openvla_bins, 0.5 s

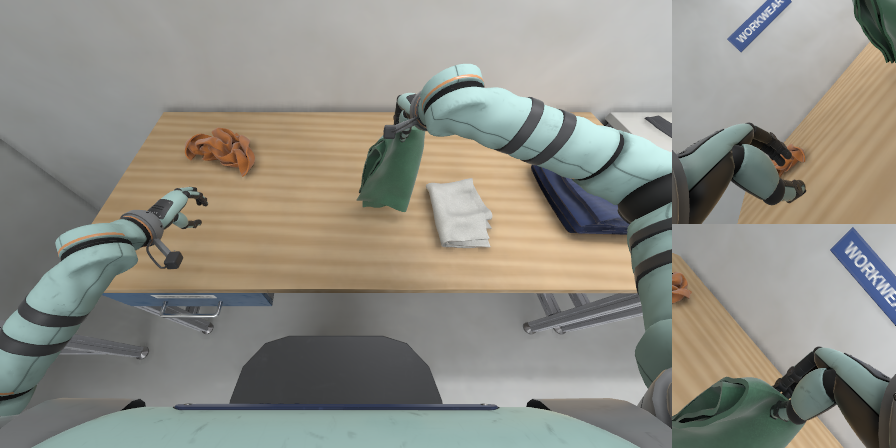R 134 -200 529, -2 31 95, -9 -95 31, 4, tips 5 24 105, 18 39 105, 1 42 107. L -300 -26 540, 8 15 99, -15 98 -13, 30, tips 13 -18 104, 18 -61 105, 4 -61 105. Base. Head 0 53. Camera 1411, 0 -54 -84

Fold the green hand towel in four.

130 112 140 134 130 130 0 128 128 128 128 128 128 128 128 128 128 128 128 128 128 128 96 128 128 128 128 128 128 128 128 128 128 128 128 128 128
